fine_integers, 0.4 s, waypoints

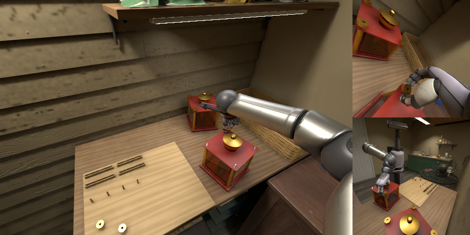R 626 -229 158, -1 0 -100, 72 -69 -1, 29, tips 12 18 105, 20 60 105, 5 60 105, -8 35 48. Base. Camera 138 -4 594, 79 -2 -61, -2 -100 0
62616,-22884,15810,-28842,-12354,133,2922,1217,1777,10463,1976,5963,10504,543,5955,10513,-827,3485,4834,0,0,0

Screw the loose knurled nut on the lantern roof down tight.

62478,-22732,15795,-19782,-24317,22,3094,1225,1740,10463,1974,6073,10501,539,6077,10513,-826,3332,5528,-4,-7,-2
